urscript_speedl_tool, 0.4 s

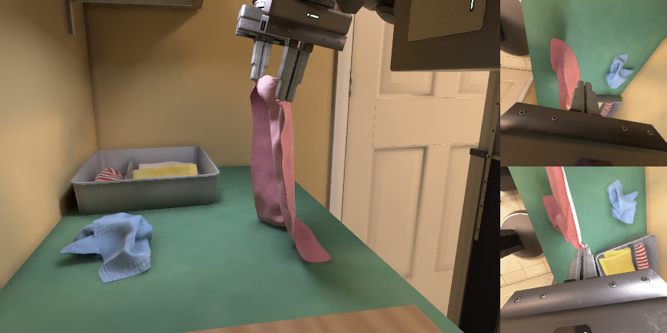R 15 -7 745, -17 96 -21, -97 -20 -16, 2. L 52 19 539, -23 96 16, -96 -20 -20, 2. Base. Camera 301, 0 24 97, 100 0 0

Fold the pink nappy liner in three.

speedl(in_tool([-0.013, 0.058, 0.083, -0.22, 0.00, 0.00]), a=5) # right
rq_move(243) # right
speedl(in_tool([0.016, 0.061, 0.084, -0.22, 0.00, 0.02]), a=5) # left
rq_move(255) # left
set_base([0.000, 0.000, 0.000])
